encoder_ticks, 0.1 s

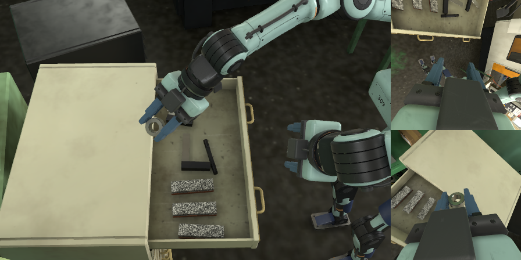R joints -10 60 17 41 -50 44 -8, 703 -38 179, 65 9 -75, 50 -80 34, 39. L joints 1 24 5 81 15 70 -18, 454 104 240, 1 -60 -80, -24 -78 58, 58. Torso joints 333. Camera 724 465 880, -12 -56 -82, -98 21 0
1929,2732,2238,2514,1479,2553,1951,39,2065,2324,2108,2972,2223,2841,1848,58,333

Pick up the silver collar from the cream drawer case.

1936,2671,2254,2623,1489,2591,1884,29,2114,2401,2138,2909,2296,2857,1765,58,333
